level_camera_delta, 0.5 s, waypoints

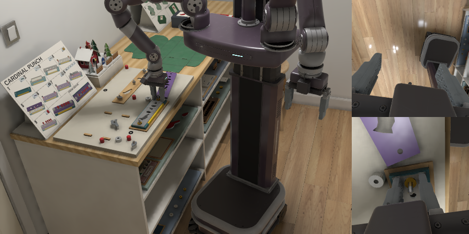R -154 998 1629, 1 100 0, 93 -1 -37, 29. L 334 708 1037, 0 100 0, -80 0 60, 94. Base. Camera 1048, -4 56 83, 100 7 0

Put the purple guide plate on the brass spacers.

R496460526500496500501 L500500500500500500500 B500500500
